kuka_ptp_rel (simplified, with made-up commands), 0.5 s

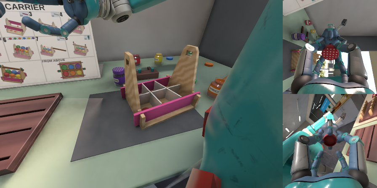R joints 74 69 -83 109 12 47 -113, 399 -93 216, -17 98 -2, -1 -2 -100, 56, tips 0 -35 123, 34 0 123, 0 34 123, -34 0 123. L joints 68 48 -74 122 -44 -8 -15, 393 -57 214, 17 -98 0, 70 12 70, 36, tips 0 25 123, 25 0 123, 0 -24 123, -26 0 123. Torso joints 393. Base. Head -49 38. Camera 134 -65 181, 52 -60 -61, -75 -66 0

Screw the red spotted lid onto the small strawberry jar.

R: PTP_REL {A1 -0.19, A2 0.18, A3 -0.06, A4 -0.17, A5 -0.04, A6 0.41, A7 -0.11}
R: GRIP(55.4)
L: PTP_REL {A1 -3.40, A2 -1.13, A3 3.75, A4 -0.18, A5 23.28, A6 1.88, A7 -25.03}
L: GRIP(21.1)
SET_torso({t1 1.0})
